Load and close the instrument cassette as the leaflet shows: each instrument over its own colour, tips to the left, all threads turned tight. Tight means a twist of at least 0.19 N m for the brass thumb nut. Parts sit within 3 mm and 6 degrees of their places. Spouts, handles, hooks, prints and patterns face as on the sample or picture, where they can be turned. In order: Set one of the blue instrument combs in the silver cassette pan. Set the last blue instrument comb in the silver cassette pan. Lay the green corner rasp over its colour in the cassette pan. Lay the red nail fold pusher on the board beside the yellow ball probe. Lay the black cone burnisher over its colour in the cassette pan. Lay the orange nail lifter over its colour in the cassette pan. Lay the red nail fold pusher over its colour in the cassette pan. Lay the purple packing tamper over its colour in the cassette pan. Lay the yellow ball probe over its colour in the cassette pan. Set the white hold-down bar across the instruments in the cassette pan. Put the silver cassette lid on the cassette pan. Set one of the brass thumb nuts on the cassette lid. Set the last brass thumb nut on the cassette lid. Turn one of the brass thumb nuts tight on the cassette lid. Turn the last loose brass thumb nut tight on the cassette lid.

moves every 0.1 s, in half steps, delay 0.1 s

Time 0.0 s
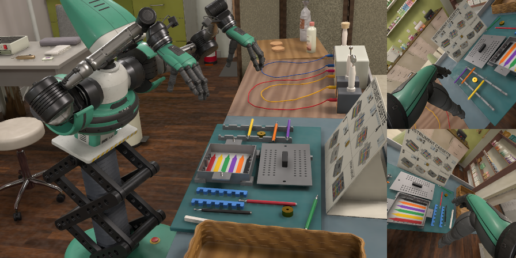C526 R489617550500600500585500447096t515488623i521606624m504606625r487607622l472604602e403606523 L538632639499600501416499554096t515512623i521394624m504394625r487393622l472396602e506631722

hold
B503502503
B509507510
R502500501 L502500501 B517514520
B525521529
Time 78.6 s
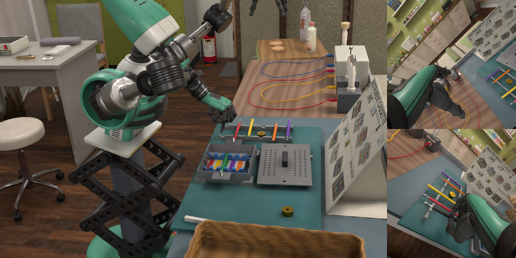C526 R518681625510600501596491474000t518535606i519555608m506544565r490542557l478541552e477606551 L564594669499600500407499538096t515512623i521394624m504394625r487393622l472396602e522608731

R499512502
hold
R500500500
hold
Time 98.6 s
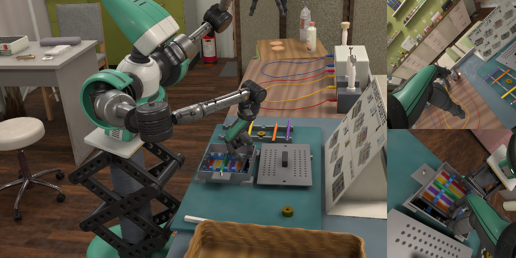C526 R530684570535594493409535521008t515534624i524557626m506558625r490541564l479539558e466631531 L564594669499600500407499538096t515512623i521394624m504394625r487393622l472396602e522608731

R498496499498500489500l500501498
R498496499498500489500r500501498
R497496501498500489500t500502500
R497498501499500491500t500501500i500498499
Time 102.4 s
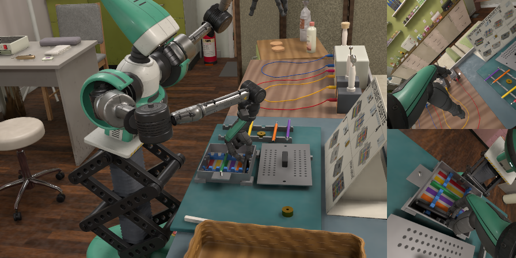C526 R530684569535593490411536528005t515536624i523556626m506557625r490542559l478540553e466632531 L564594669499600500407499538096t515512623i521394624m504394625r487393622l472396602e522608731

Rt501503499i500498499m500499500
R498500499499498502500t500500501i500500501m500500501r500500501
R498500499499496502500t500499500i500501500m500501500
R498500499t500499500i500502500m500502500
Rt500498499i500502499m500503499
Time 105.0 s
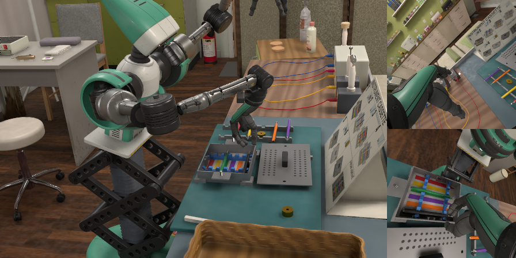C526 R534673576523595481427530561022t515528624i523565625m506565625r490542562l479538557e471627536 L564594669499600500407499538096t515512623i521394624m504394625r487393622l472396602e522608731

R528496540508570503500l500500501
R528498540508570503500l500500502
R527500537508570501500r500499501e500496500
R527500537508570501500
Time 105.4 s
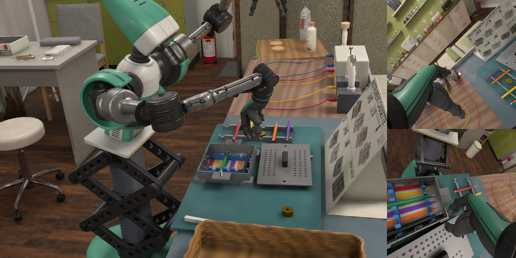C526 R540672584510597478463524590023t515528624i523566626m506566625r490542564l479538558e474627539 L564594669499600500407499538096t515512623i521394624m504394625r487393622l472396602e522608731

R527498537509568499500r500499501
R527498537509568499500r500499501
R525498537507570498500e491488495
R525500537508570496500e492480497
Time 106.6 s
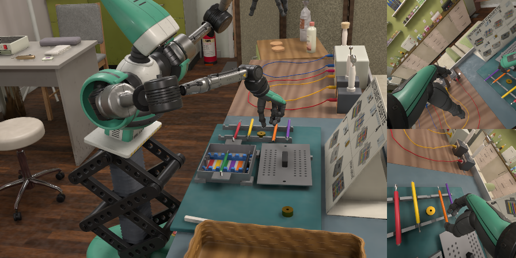C526 R555672607493600496587508548023t515528624i523566626m506566625r490540566l478538560e474615542 L564594669499600501407499538096t515512623i521394624m504394625r487393622l472396602e522608731

R523504538503570492500
R523512538501568492500
R523518536499564491500e536480572
R518524528500550494500e532490565
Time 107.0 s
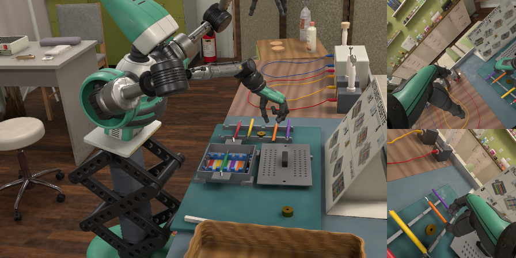C526 R560673615497600499600503503023t515528624i523566626m506566625r490540566l478538560e479607553 L564594669499600500407499538096t515512623i521394624m504394625r487393622l472396602e522608731

R510520519499532496500e520496544
R505512508501518498500
hold
hold
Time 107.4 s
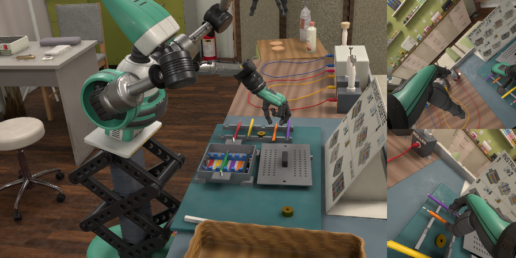C526 R563677619500600500597500477023t515528624i523566626m506566625r490540566l478538560e484606563 L564594669499600500407499538096t515512623i521394624m504394625r487393622l472396602e522608731

hold
hold
hold
R498500499
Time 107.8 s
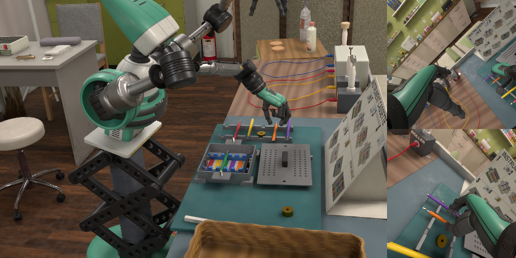C526 R563678619500600500597500476023t515528624i523566626m506566625r490540566l478538560e484606563 L564594669499600500407499538096t515512623i521394624m504394625r487393622l472396602e522608731

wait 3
R498508499
R496516499
R497524497
R497528497
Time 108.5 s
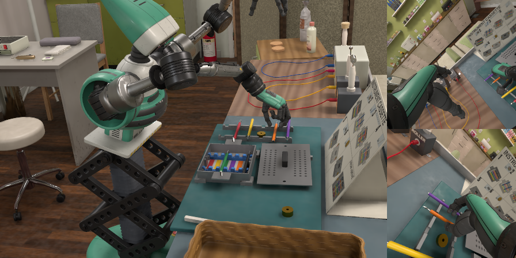C526 R562680619500600500597500476023t515528624i523566626m506566625r490540566l478538560e485607563 L564594669499600500407499538096t515512623i521394624m504394625r487393622l472396602e522608731

R498524499
R497518501t500503500i500497500m500497500
R500510500500502500500t500505500i500494500m500495500
R500506500
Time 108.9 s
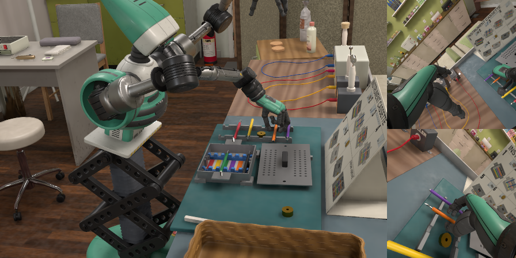C526 R562685618500600500597500476020t515529624i523565626m506565625r490540566l478538560e485609563 L564594669499600500407499538096t515512623i521394624m504394625r487393622l472396602e522608731

Rt500504500i500494500m500495500
Rt500504500i500494500m500495500
Rt500504500i500494500m500495500
Rt500504500i500494500m500495500
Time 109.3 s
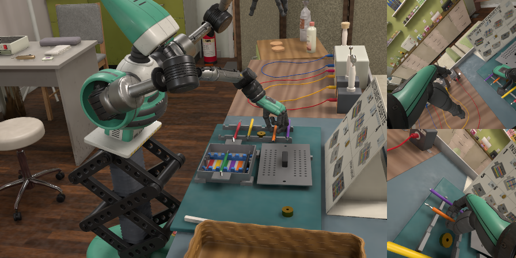C526 R562685618500600500597500475008t515534624i524557626m506558625r490540566l478538560e486610563 L564594669499600500407499538096t515512623i521394624m504394625r487393622l472396602e522608731

Rt500499500i500499499m500495500
Rt500503499i499496498m500499499
R498500499t501508497i499495498m500498498r500500498l501501498
Ri499496499r500500497
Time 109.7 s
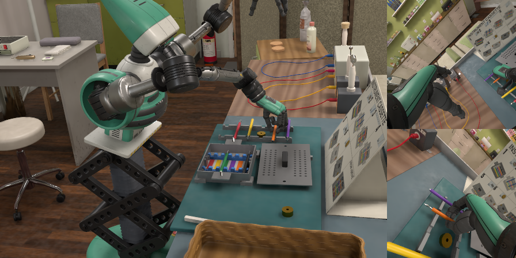C526 R562685618500600500597500475007t515534625i524555626m507556625r490540566l478539560e486610563 L564594669499600500407499538096t515512623i521394624m504394625r487393622l472396602e522608731

Ri499496499l501500497
R500492500i499495498r500500497l500500497
R500480500r500500497
R499462497r500500497l500500498e490480498
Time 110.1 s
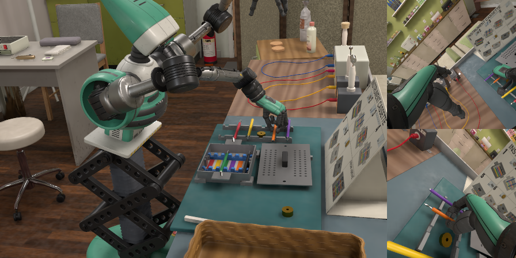C526 R562684618500600500597500475005t515535624i524555626m507556625r490540562l479539556e486609563 L564594669499600500407499538096t515512623i521394624m504394625r487393622l472396602e522608731

R494444494i499496499r500501498l500501498e483472494
R482438479499500497500e471466479
R467444456498500495500e456466457
R449458429498500493500r500501499l500501499e437468433
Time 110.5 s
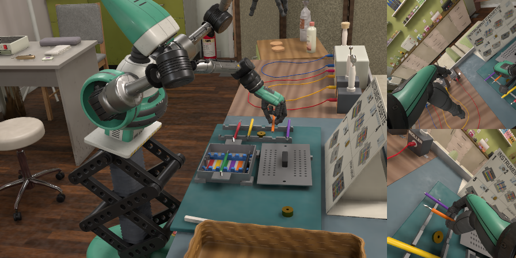C526 R560674616501600499597499475006t515535624i524555626m507556625r490541559l478540554e482605561 L564594669499600500407499538096t515512623i521394624m504394625r487393622l472396602e522608731

R433476408498500493500e422480415
R425490396499500491500e410490408
R420496392497500490500e399500408
R420500392497500490500e389512411
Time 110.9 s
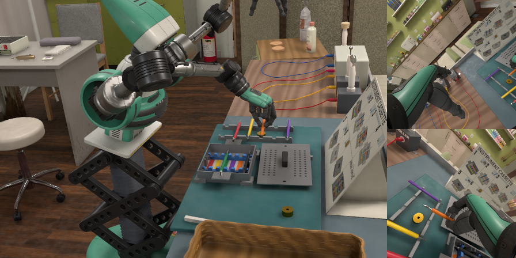C526 R547670597508600498597492475006t515535624i524555626m507556625r490542559l478541553e467600545 L564594669499600500407499538096t515512623i521394624m504394625r487393622l472396602e522608731

R420502392496500492500
R426508399498500493500e384560420
R433514408498500493500
R446524425498500495500
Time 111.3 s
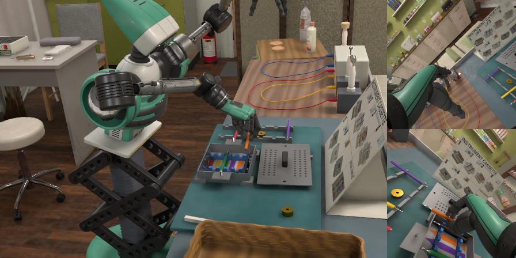C526 R532670577514599497596485476006t515535624i524555626m507556625r490542559l478541553e444606528 L564594669499600500407499538096t515512623i521394624m504394625r487393622l472396602e522608731

R462532446497500497500e433562467
R475534468e463554480
R487528483498502499500e483532489
R496516494
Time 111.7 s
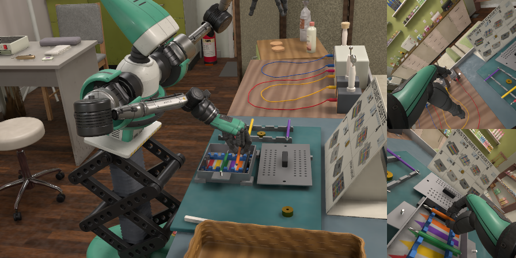C526 R525677567517598496595483476006t515535624i524555626m507556625r490542559l478541553e430619520 L564594669499600500407499538096t515512623i521394624m504394625r487393622l472396602e522608731

hold
R500502500
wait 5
R500500500
R498504499503502499500
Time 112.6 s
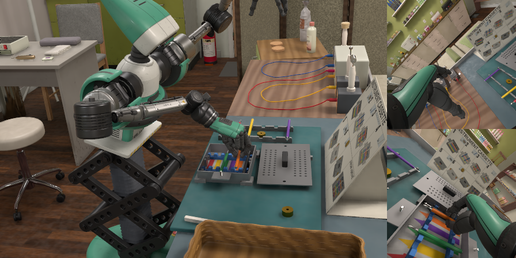C526 R525678566517598495595482475006t515535624i524555626m507556625r490542559l478541553e429620520 L564594669499600500407499538096t515512623i521394624m504394625r487393622l472396602e522608731

R498508499505504498500
R498510499507506498500
R498510499
R498512499
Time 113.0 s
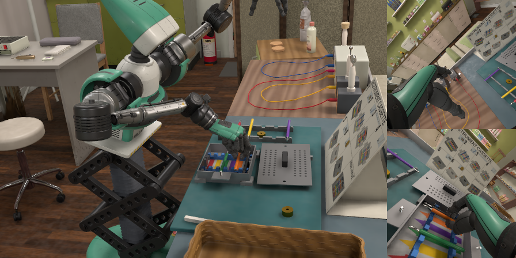C526 R525680566518598498594482472006t515535624i524555626m507556625r490542559l478541553e429621519 L564594669499600500407499538096t515512623i521394624m504394625r487393622l472396602e522608731

R500512500
R500512500
R500510500
R500510500
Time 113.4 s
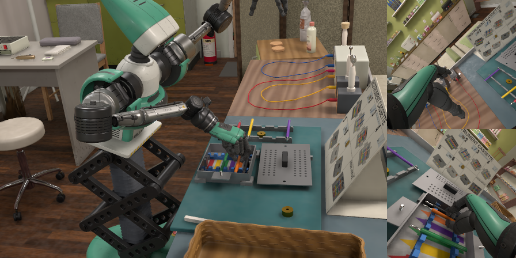C526 R525682566518598498594482472006t515535624i524555626m507556625r490542559l478541553e429622519 L564594669499600500407499538096t515512623i521394624m504394625r487393622l472396602e522608731

R500510500
hold
hold
R500500500
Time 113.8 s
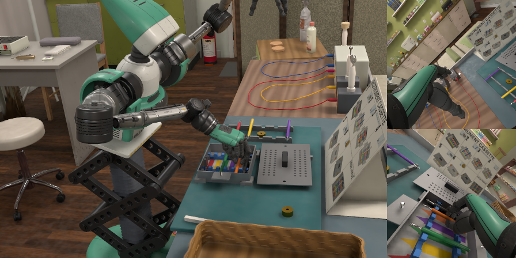C526 R525684566518598498594482472006t515535624i524555626m507556625r490542559l478541553e430623519 L564594669499600500407499538096t515512623i521394624m504394625r487393622l472396602e522608731

hold
hold
R499500502501500498500t501503499i500498499m500498499
Rt500501500i500500501m500500501
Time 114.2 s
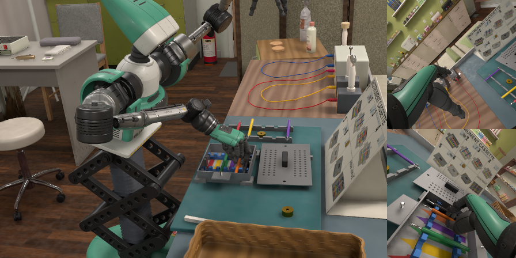C526 R525684566518598498594482472006t515535624i524555626m507556625r490542559l478541553e430623519 L564594669499600500407499538096t515512623i521394624m504394625r487393622l472396602e522608731

Rt500499500i500501500m500501500
Rt500499500i500502500m500502500
Rt500498500i500502499m500503499
Rt500498500i500502500
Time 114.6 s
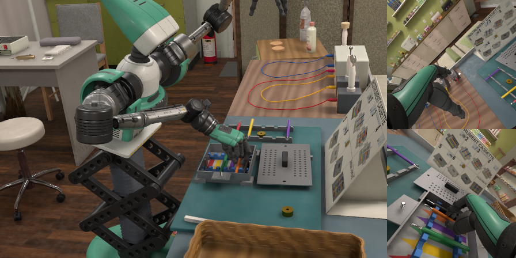C526 R525684566519598498594482471009t515533624i524557626m507558625r490542559l478541553e429623519 L564594669499600500407499538096t515512623i521394624m504394625r487393622l472396602e522608731

hold
Rt500500499i500503500m500502500r500500502l500499501
Rt500502500
Rm500502501
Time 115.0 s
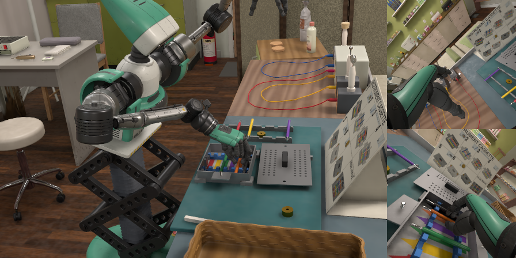C526 R525684566519598498594482471012t515532624i524559626m507560625r490542559l478540553e429623519 L564594669499600500407499538096t515512623i521394624m504394625r487393622l472396602e522608731

hold
R501498498
hold
R500492500
R499480502
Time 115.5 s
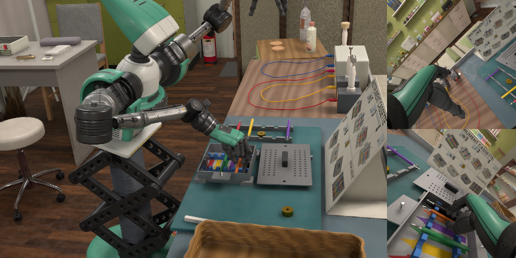C526 R525684566519598498594482472012t515533624i524560626m507561625r490542560l478540554e429623519 L564594669499600500407499538096t515512623i521394624m504394625r487393622l472396602e522608731

R500466506i500501500r500499501l501500501
R502456524499500502500r500499503l501499502
R502454547501500504500t500497500i500503500m500502500r500498503l501499503
R506462577500498506500t500494500i500505500m500505500r500499503
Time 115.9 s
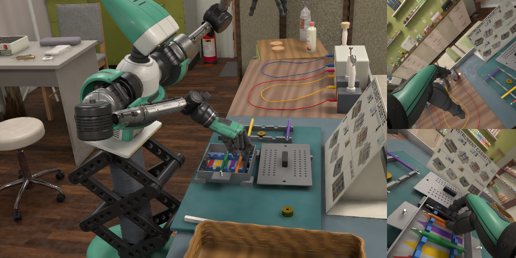C526 R525677569518598498594482471013t515533624i524561626m507561626r490541562l479539555e430621519 L564594669499600500407499538096t515512623i521394624m504394625r487393622l472396602e522608731

R510476597501496509500l500500502
R510488614500496511500r500500502l500500502e607442551
R512494621500498513500e615444565
R510498625500498513500l500500502e613450577
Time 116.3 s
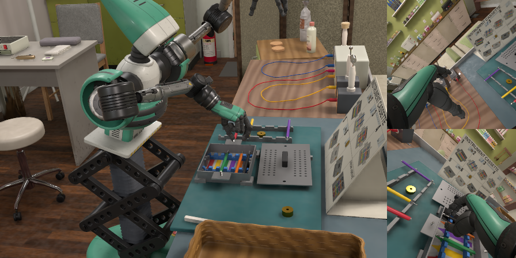C526 R526673586513599499595487473023t515528624i524566626m507566626r490540565l479539558e446612526 L564594669499600501407499538096t515512623i521394624m504394625r487393622l472396602e522608731

R511500623502498511500
R507504615500496511500
R508510603501496509500
R507518581502498507500e559494566
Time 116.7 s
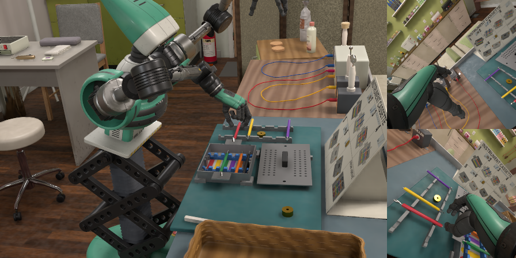C526 R528673613503600498597496475023t515528624i524566626m507566626r490540566l479539560e467604542 L564594669499600500407499538096t515512623i521394624m504394625r487393622l472396602e522608731

R505526557502500505500e543500552
R501522532e526504533
R499516515e514508514
R501506504500500500500e507506505
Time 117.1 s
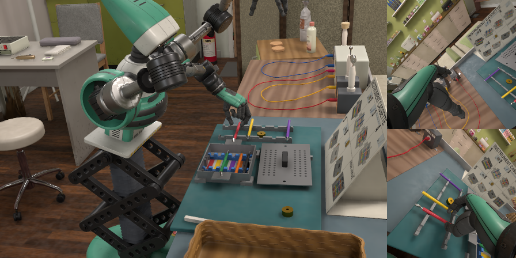C526 R529678623500600499597500475023t515528624i524566626m507566626r490540566l479539560e477604552 L564594669499600500407499538096t515512623i521394624m504394625r487393622l472396602e522608731

R502502501
R500500500
hold
hold
hold
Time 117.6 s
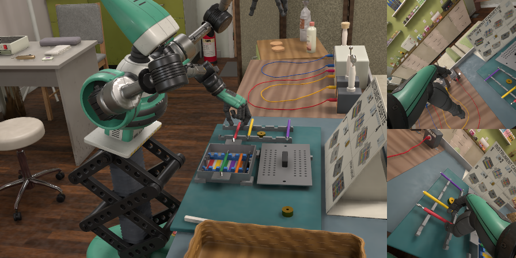C526 R529678623500600499597500475023t515528624i524566626m507566626r490540566l479539560e478605553 L564594669499600500407499538096t515512623i521394624m504394625r487393622l472396602e522608731

hold
R500506500500498500500
R498516499
R498526499500498500500
R498530499
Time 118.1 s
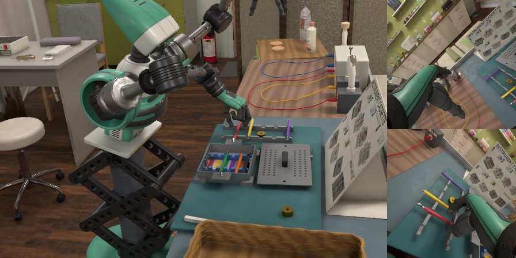C526 R529680623500600499597500476023t515528624i524566626m507566626r490540566l479539560e478606553 L564594669499600500407499538096t515512623i521394624m504394625r487393622l472396602e522608731

R500526500
R500518500t500503500i500495500m499497500
R500510500t500505500i500493500m499494500
R498506499i500493499
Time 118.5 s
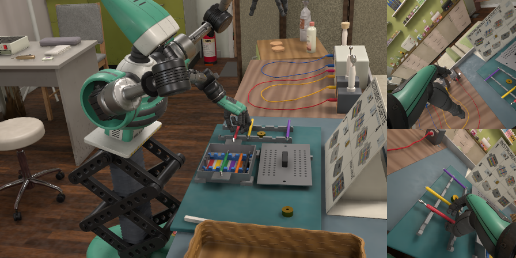C526 R529685623500600499597500476020t515529624i524564626m506565626r490540566l479539560e479608553 L564594669499600500407499538096t515512623i521394624m504394625r487393622l472396602e522608731

Rt500504500i500493499m500494499
Rt500504500i500494500m500494500
Rt500504500
Rt500499500m500495500
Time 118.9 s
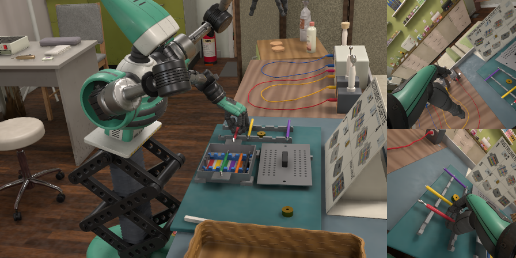C526 R529686623500600499597500476008t515534624i524556626m506557625r490540566l479539560e480609553 L564594669499600500407499538096t515512623i521394624m504394625r487393622l472396602e522608731

Rt500501499m500499499
Rt501506498i499496498m500498498l500500499
Rt501510498r500500497l501500497
Rt501508498m500498499
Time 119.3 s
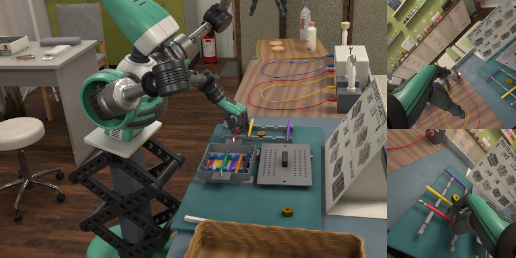C526 R529686623500600499597500476006t515534624i524555626m506555625r490540566l478539559e480609553 L564594669499600500407499538096t515512623i521394624m504394625r487393622l472396602e522608731

Ri499496499r500500497
R500492500t500506498i499495499m500497499r500500497l500500498
R500482500l500500498
R499464497e487480500
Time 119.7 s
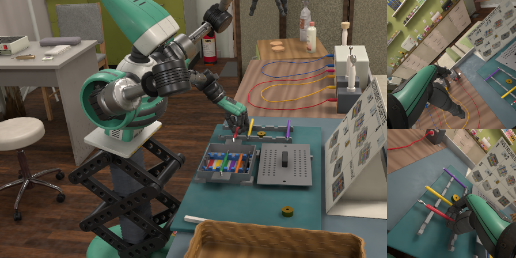C526 R529685623500600499597500476006t515535624i524555626m506556625r491540561l479539556e480608553 L564594669499600500407499538096t515512623i521394624m504394625r487393622l472396602e522608731

R496444494r499501498l500501498e477472492
R489436477501500504500e463474472
R477442451503500510500e447484451
R466458422503500514500
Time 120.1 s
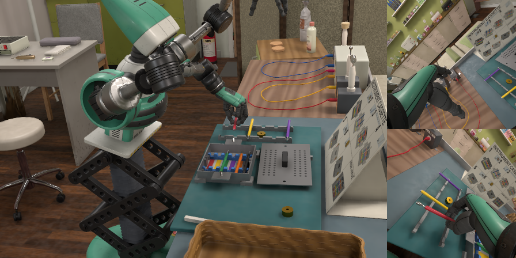C526 R527675620498600499597501476006t514534624i524554626m506556625r490540559l479540554e475604550 L564594669499600500407499538096t515512623i521394624m504394625r487393622l472396602e522608731

R456476399504500518500t501507498r500501499l500501499
R450490386505500521500
R445496380505500523500e390534416
R446500379505500523500e389540430
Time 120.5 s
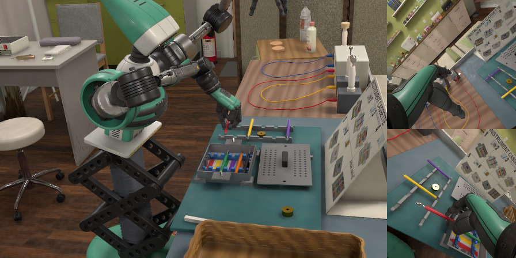C526 R518670600486599503596514477006t514534624i524554626m506556625r490541558l478541553e459607534 L564594669499600500407499538096t515512623i521394624m504394625r487393622l472396602e522608731

R447502381505500523500e392540446
R451510389505500523500
R457518402503500520500
R465528421503502516500
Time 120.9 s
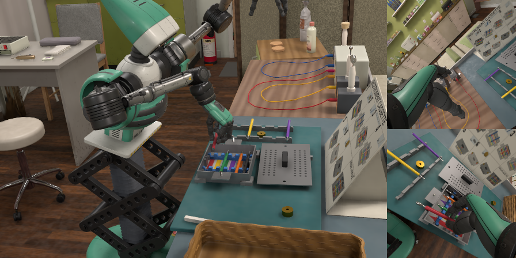C526 R507671578472596507593529478006t514534624i524554626m506556625r490541558l478541553e437615522 L564594669499600500407499538096t515512623i521394624m504394625r487393622l472396602e522608731

R475536446500502511500
R486536469500500506500
R495528485
R498516493
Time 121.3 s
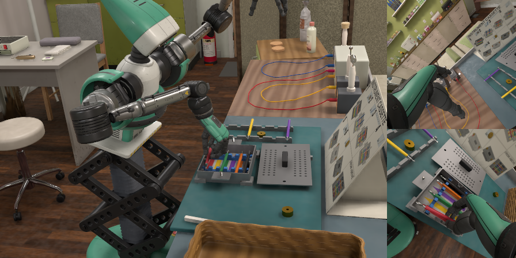C526 R502678568466594508591535478006t514534624i524554626m506556625r490541558l478541553e428622519 L564594669499600500407499538096t515512623i521394624m504394625r487393622l472396602e522608731

Rt502507498r500501500
R500502500
hold
hold
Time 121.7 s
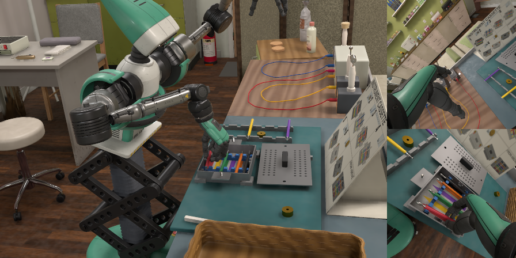C526 R502679567466594508591535478006t515534624i524554626m506556625r490542558l478541553e427623519 L564594669499600500407499538096t515512623i521394624m504394625r487393622l472396602e522608731

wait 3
R500500500500502500500
R500504500500504500500
R499508502497506501500
R499510502
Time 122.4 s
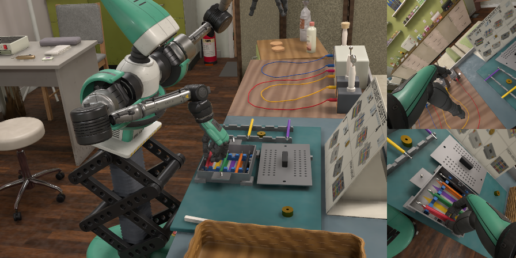C526 R503680567466594509590535476006t515534624i524554626m506556625r490542558l478541553e427623519 L564594669499600500407499538096t515512623i521394624m504394625r487393622l472396602e522608731

R499510502497504501500
R500512500500502500500
R500512500
R500512500
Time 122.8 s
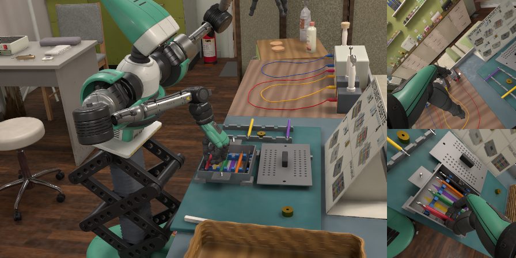C526 R503682568465593508590536474006t515534624i524554626m506556625r490542558l478541553e429623519 L564594669499600500407499538096t515512623i521394624m504394625r487393622l472396602e522608731

R500510500
R500508500
hold
hold
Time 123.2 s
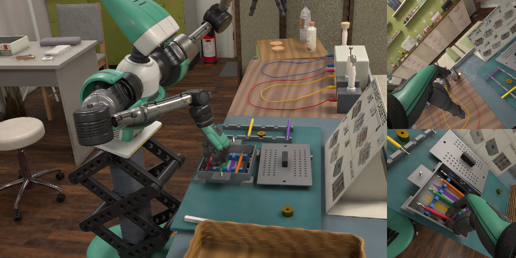C526 R503684568465593508590536474006t515534624i524554626m506555625r490542558l478541553e429624519 L564594669499600500407499538096t515512623i521394624m504394625r487393622l472396602e522608731

hold
Rt501504499i499498499m500499500
R500502500499500497500t500501500i500501500m500500501
Rt500499500m500501500
Rt500499500i500502500m500502500
